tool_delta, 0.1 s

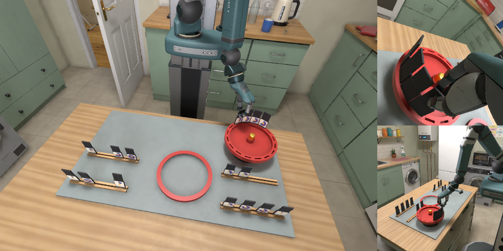R 252 523 593, 1 100 -3, 54 -3 -84, 0, tips 16 40 124, 21 55 125, 4 53 125. Base. Camera 1479, 3 72 69, 100 -5 0

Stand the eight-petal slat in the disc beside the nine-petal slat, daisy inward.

R516503500500512512500t500510496i500493498m501496498 B500500500
